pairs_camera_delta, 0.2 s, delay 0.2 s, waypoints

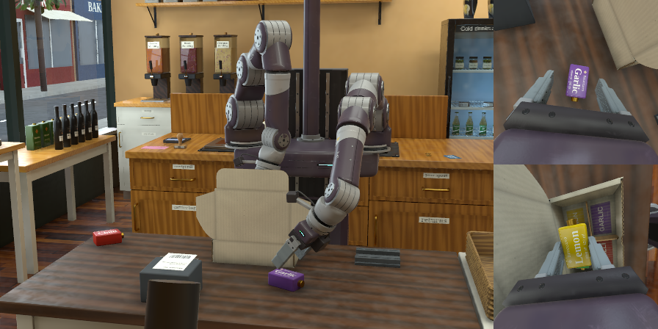R 18 141 1743, -28 96 4, 21 2 98, 48. L 104 225 1528, -49 69 53, 63 -14 76, 80. Base. Camera 593, -1 -98 -19

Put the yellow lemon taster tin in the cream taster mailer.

R: position x=-37 y=+21 z=-4 rotation rx=+0.3 ry=+0.4 rz=-0.1 grip=-6 | L: position x=+0 y=+0 z=+0 rotation rx=+0.0 ry=+0.0 rz=-0.1 | base forward=+0 left=+0 turn_left=+0.0
